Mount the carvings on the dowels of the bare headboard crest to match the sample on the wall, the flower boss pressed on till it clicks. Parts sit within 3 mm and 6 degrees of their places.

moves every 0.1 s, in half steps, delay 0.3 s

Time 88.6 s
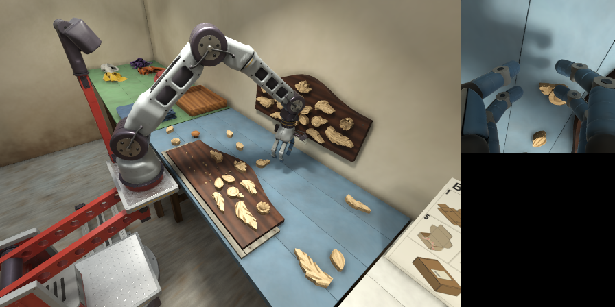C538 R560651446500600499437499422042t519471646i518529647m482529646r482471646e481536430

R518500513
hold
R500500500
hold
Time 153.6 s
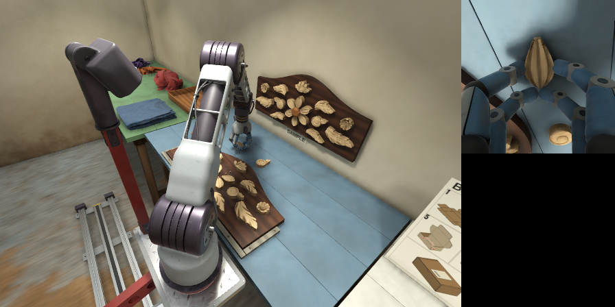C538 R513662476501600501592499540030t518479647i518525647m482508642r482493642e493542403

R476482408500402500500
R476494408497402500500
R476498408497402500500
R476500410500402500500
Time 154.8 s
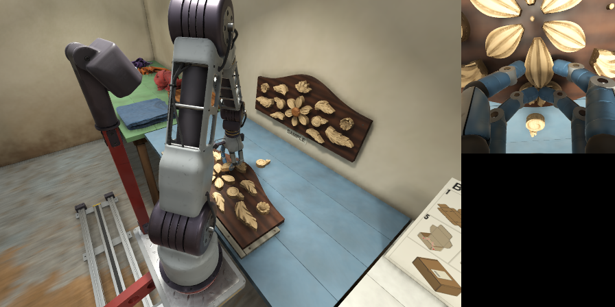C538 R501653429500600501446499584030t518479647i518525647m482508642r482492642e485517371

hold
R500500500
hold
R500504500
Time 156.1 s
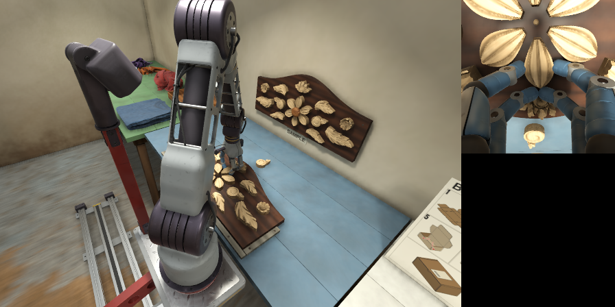C538 R501659429500600501445499583030t518478647i518525646m482508642r482492642e486519375

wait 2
Rt500508498i500488497
Rt500503499i500496499
Rt500499500i500501500m500501500r500499500
hold
Rt500499500m500502500r500498500
Rt500499500i500501500
Rt500497500i500503500m500503501r500497501
Rt500494500i500507500m500511502r500489502
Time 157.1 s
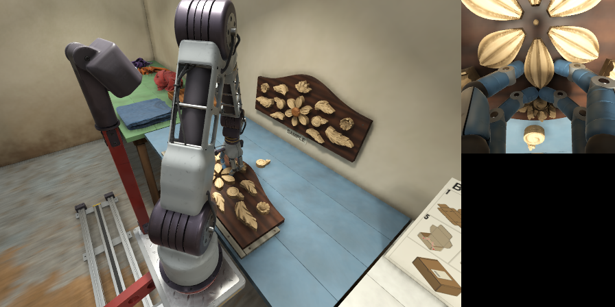C538 R501660429500600501445499583034t518477647i518526647m482508642r482492642e486520376

Rt500496500i500505500m500515503r500485503
Ri500502500m500514503r500486503
Rm500509502r500491502
Rt500500499m500505501r500495501
Rm500503501
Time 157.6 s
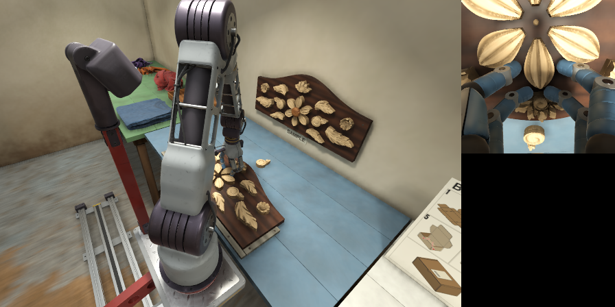C538 R501660429500600501445499583044t518472647i518531647m482518644r482482644e486520376

Ri500499500
Ri500498500r500499500
Ri500497500
Ri500497500
hold
R500498500
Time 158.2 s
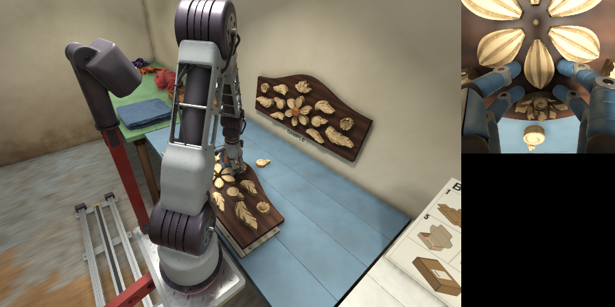C538 R501660429500600501445499583042t518472646i518530647m482528647r482473646e486520376

R500488500
R503476500t500498501i500502500m500503500r500497501
R509464505t500496501i500504500m500504500r500496501
R520462510497502500500r500496500
R544474524499504499500t500498500
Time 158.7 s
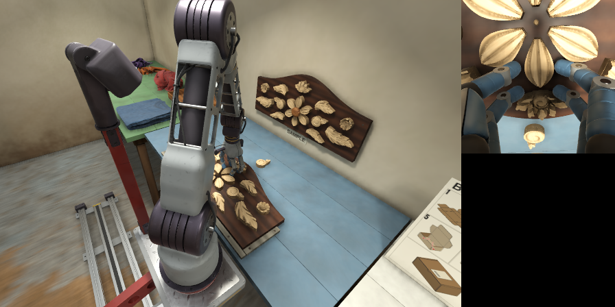C538 R501658428500600501445499583040t518472646i518528647m482528647r482473646e486519375

R568492538500506500500
R593504550500508500500
R607510558500510500500
R606514556500510500500
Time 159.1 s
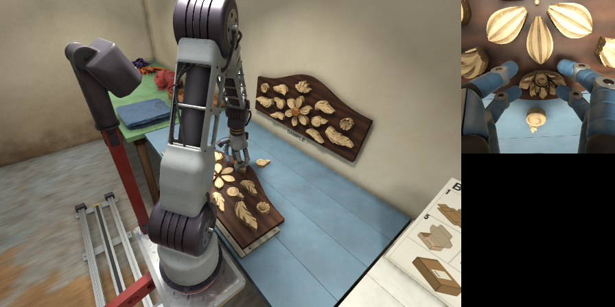C538 R508652432501600500446500584047t518468647i518532647m482531647r482469647e486518372

R591514548500508500500
R564510534
R539508520500502497500
R517504511
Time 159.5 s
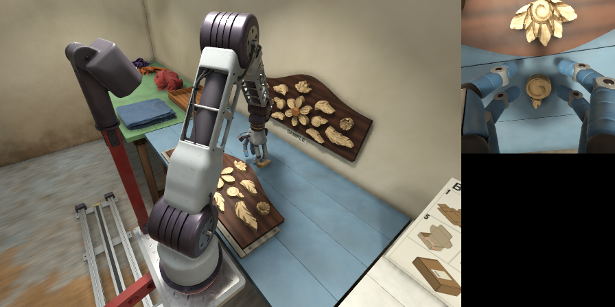C538 R529654444500600500452500588048t518468647i518532647m482531647r482468647e498525381

hold
hold
hold
R500510500
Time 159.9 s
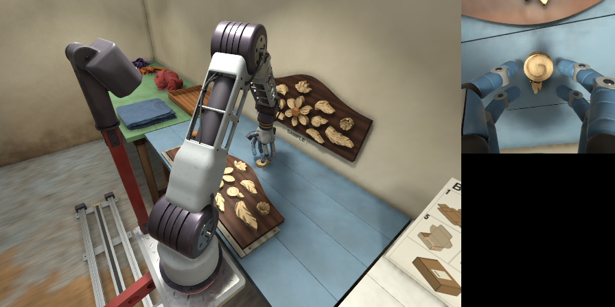C538 R537655448500600500454501589048t518468647i518532647m482531647r482468647e503530385

R500520500
R500530500
R499532499
R499532499
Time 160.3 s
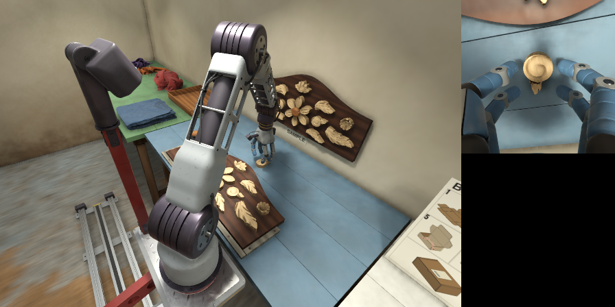C538 R537656448501600500454501589048t518468647i518532647m482531647r482468647e503530386

R500526500t500502500i500498500m500498500r500502500
R500516500t500506500i500495500m500494500r500505500
R500508500t500509500i500491500m500491500r500508500
R500504500t500511500i500489500m500489500r500510500
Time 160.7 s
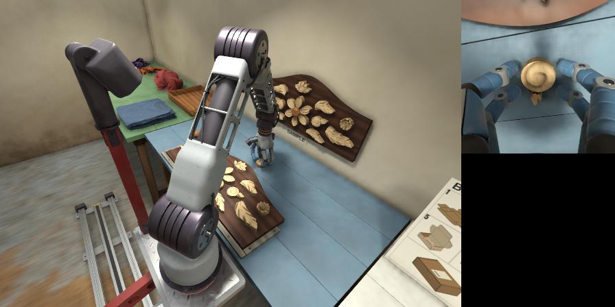C538 R537663448501600500454501589048t518468647i518532647m482531647r482468647e505533389

Rt500511500i500488500m500489500r500511500
Rt500502499i500498499m500497499r500503499
Rt500505497i500493497m500491496r500507497
Rt500508496i500487495m500486494r500513495
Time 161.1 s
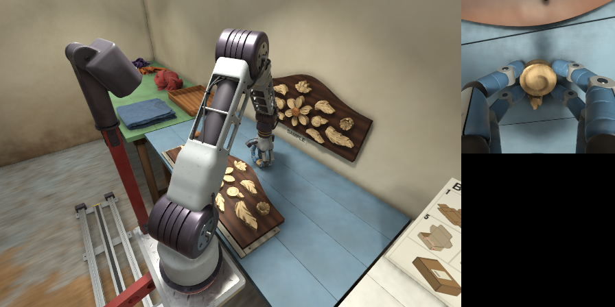C538 R537665448501600500454500589032t518477648i518525647m482524647r482475647e505534390

Ri500488496m500487496r500512496
R497498500i500490497
R487488502501492501500m500489497
R471474506501482501500
R444456508501464499500
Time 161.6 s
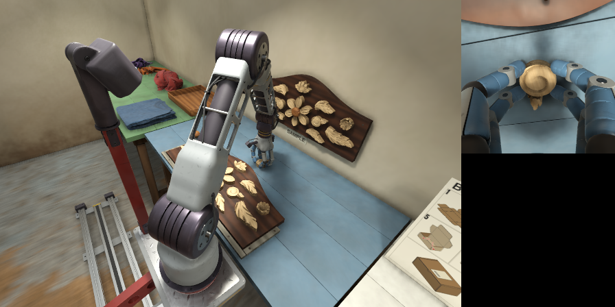C538 R537665448501600500454500589029t519478646i518523646m482523646r482475646e505535390

R417444511501448499500
R393448508500434500500
R380462504500426500500i500490497m500487496r500513496
R375480497500422500500i500489497m500486496
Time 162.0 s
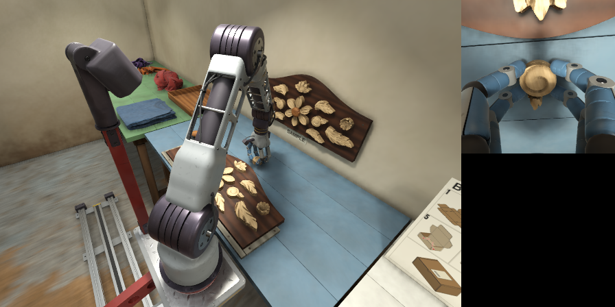C538 R530660449501600501442500581028t519478646i518523646m482524647r482475646e501531388

R375494491500422500500t499507498r500514496
R376500484500422500500
R380498477500424500500r500513496
R391500474500430500500
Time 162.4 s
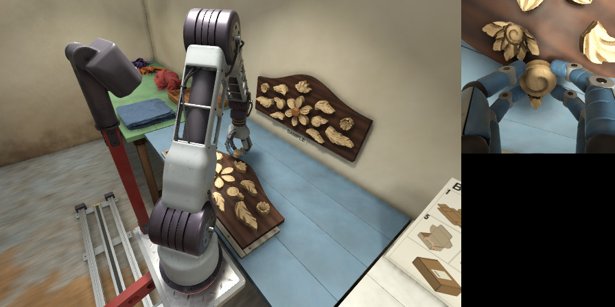C538 R506651449501600502409500541027t519479646i518522646m482524646r482475646e487524382

R408502473500440500500
R437510480499458501500
R461518486499476501500
R481524494500488500500
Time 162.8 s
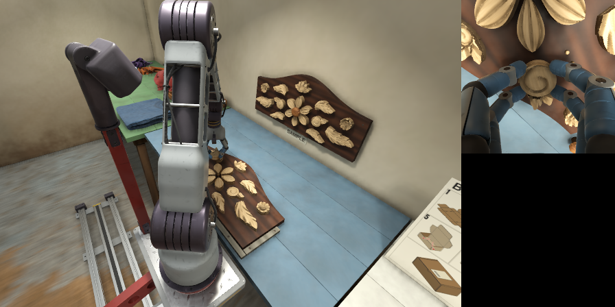C538 R480651445502600502401502486026t518479646i518521646m482523646r482475646e475520379

R494522497500496500500
R500516500
hold
hold
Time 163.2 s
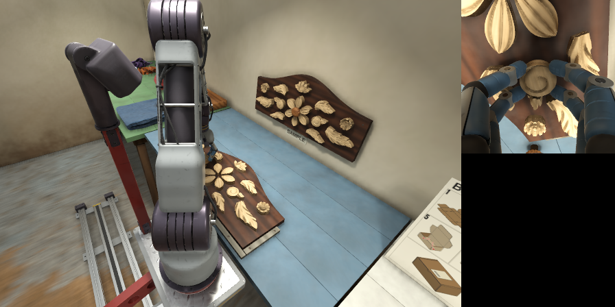C538 R470654442501600502407502464025t518479646i518521646m482523646r482475646e471520379

hold
R501500501m501485495
R503504500501500501500
R501508499
R499508499m501486496
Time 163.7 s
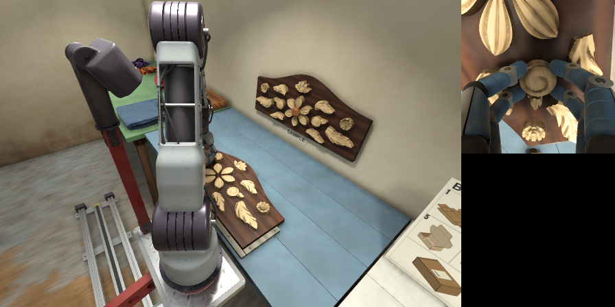C538 R470657442501600502407502464025t518480646i518521646m482523646r482475646e471521380

R500508500
R500508500
R500510500t500505499i501493498m501488497r501512497
R500512500t500506498i501491497m501487496r501513496
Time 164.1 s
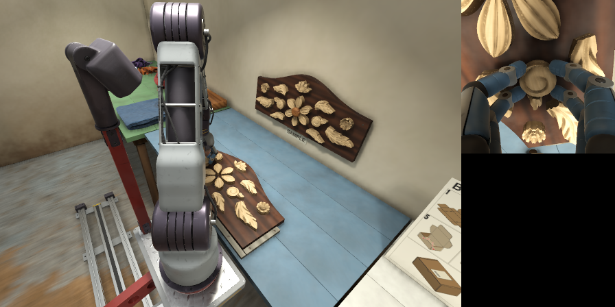C538 R470658441501600502407501464026t518479646i518521646m482523646r482475646e471522381

R500500500t500507498i501490497m501486496r501514496
Ri501490497
Ri501490497r501514496
hold
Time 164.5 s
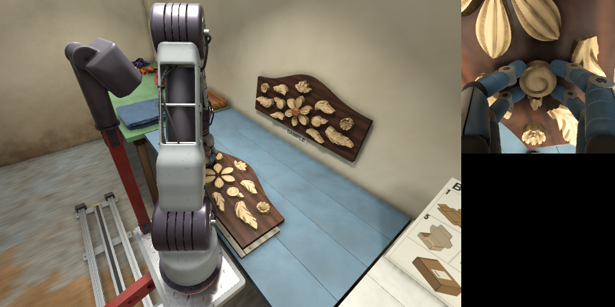C538 R470658441501600502407501464027t519478646i518522646m482523646r482475646e471522381

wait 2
R499500501t499504499i501494499m501490497r501510498
Ri501494499m501490497r501510498
Rt499505499i501494499m501489497r501511497
R500504500t499506498i501492498m501488496r501513496
R500506500t499507497i501491497m501486495r501515495
R500508500t499508497i501490497m501486495r501515495
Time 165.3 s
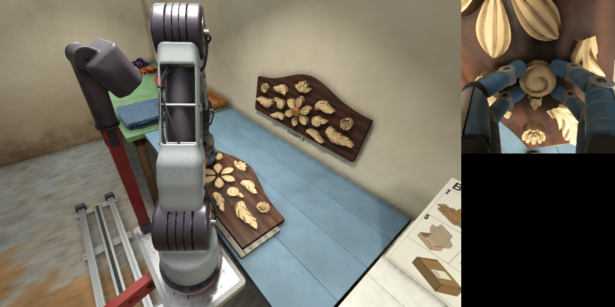C538 R470658441501600502407501464028t519478646i518522646m482523646r482475646e471522381

R500508500i501490497m501486496r501514496
R500508500i501490497m501486495r501514496
Rt499504499i501494499m501490497r501510498
R499502501i501494499m501490497r501510498
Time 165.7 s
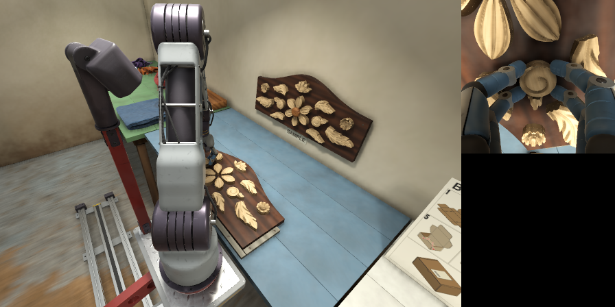C538 R470659441501600502407501464028t519478646i518522646m482524646r482475646e471522382

Rt499505499i501493498m501489497r501511497
Rt500507498i501491498m501487496r501514496
Rt500508497i501490497m501485495r501515495
R500500500t499508498i501490498m501485496r501515496
Ri501490497m501486496r501514496
Ri501490497m501486496r501514496
Ri501490497m501486496r501514496
R500500500i501490498m501486496r501514496
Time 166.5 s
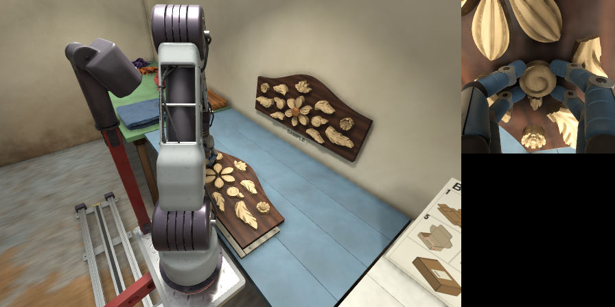C538 R470660441501600502407501464028t519478646i518522646m482524646r482475646e471523383

Ri501490498m501486496r501514496
Ri501490497m501486496r501514496
Ri501490497m501486496r501514496
Rt500506498i501492498m501488497r501511497
Rt500502499i500497499m500496499r500504499
R499502501t500499500i500501500m500501500r500499500
hold
Rt500499500i500501500m500501500
R500502500i500501500m500501500r500499500
Rt500498500i500502500m500503500r500498500
Rt499494500i500506500m500505500r500495500
Rt499493500i500506500m500504500
Rt500496500i500507500m500501500r500498500
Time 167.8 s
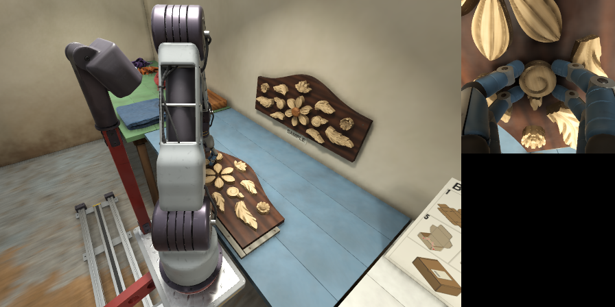C538 R470660441501600502407501464032t519476647i518524646m482526647r482473646e471523383

Rt500499500
Rt500501500i500507501r500502500
R500500500t500501500i500507501
R499490499i500508501
R497478500t500499500i500509501m500502500r500499500
R496464507501498501500t500498500i500508501
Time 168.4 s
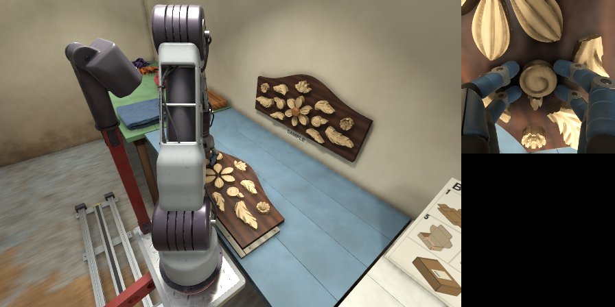C538 R470660441500600502407501464041t518470647i518527646m482529647r482469646e471523383

R495458520501496501500i500501500
R488466546500492500500i500497500
R482486573499486499500i500496500
R473498600499480499500i500497500
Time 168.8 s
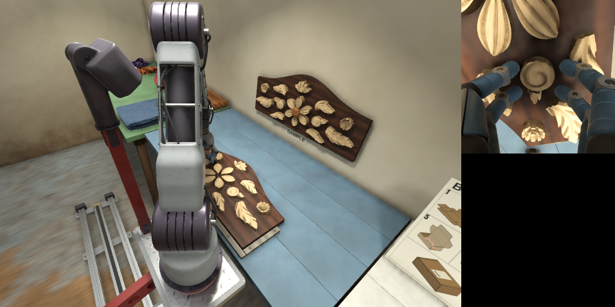C538 R470656442500600503407501464050t518469647i518535647m482530647r482470646e471521380

R467500619500476500500
R465502628500474500500
R465502630500474500500
R465502630500474500500
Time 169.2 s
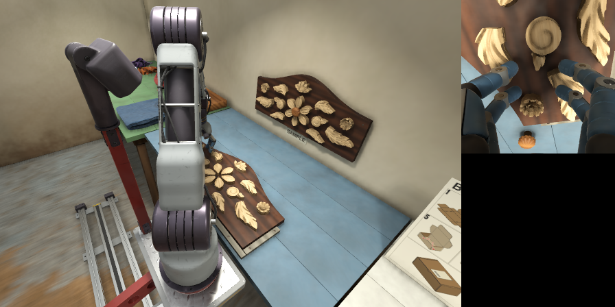C538 R466651456500600502411501455048t518469647i518533647m482531647r482469646e469525386

R466504629500474500500
R468506617500476500500
R472506602501480501500
R479502573501486501500
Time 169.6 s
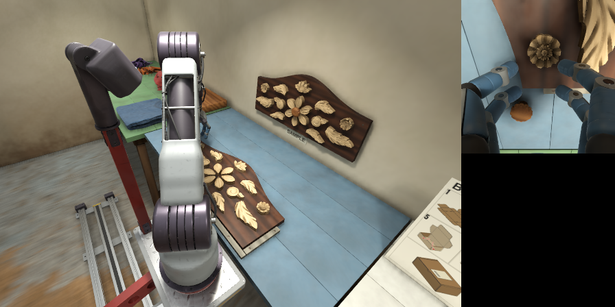C538 R458651484500600501421501438048t518469647i518532647m482531647r482469646e465540403

R488502546501490501500
R495500523
hold
hold
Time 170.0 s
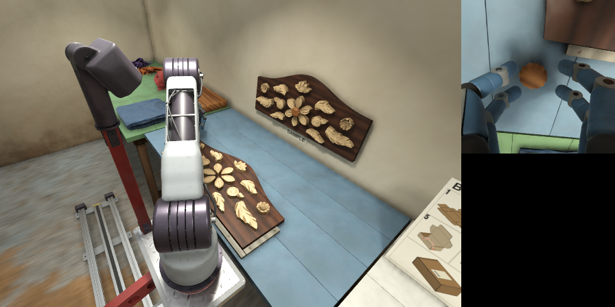C538 R452652505500600500431500427048t518469647i518532647m482531647r482469646e462558417

R500500500
hold
R500504500
R500514500
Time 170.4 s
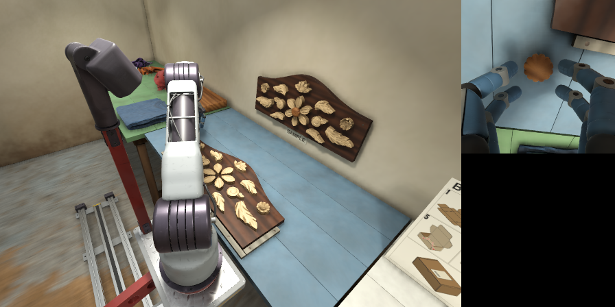C538 R452652508500600501433500426048t518469647i518532647m482531647r482469646e461561418

R499524501
R499530501500500497500
R499530499
R499528499
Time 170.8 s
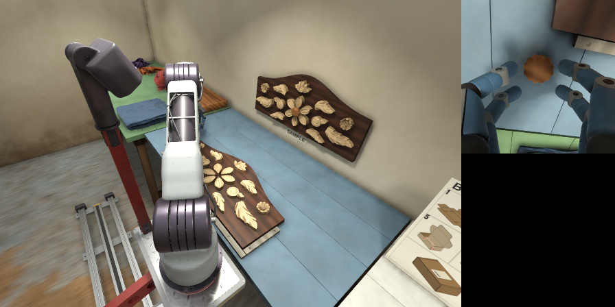C538 R452654508500600501433500426048t518469647i518532647m482531647r482469646e461561419

R500520500t500503500i500496500m500497500r500503500
R500512500t500507500i500493500m500493500r500506500
R500506500t500510500i500490500m500490500r500509500
Rt500511500i500489500m500489500r500511501
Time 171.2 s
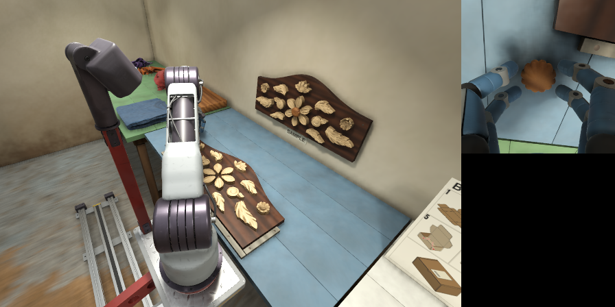C538 R451660508501600501433501426047t518469647i518532647m482531647r482469646e461564420

Ri500488500m500489500r500511500
Rt500503498i500495498m500495498r500503498
Rt500506497i500491496m500490496r500507496
Rt500509496i500487494m500486494r500511495
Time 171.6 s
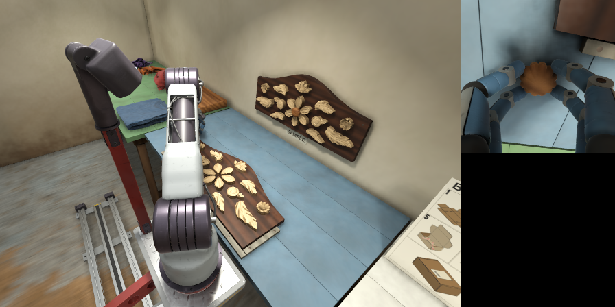C538 R451662508501600501433501426030t518477648i518524648m482524648r482477647e461565421

Rm500488496
Ri500489496m500489496
hold
R501498499
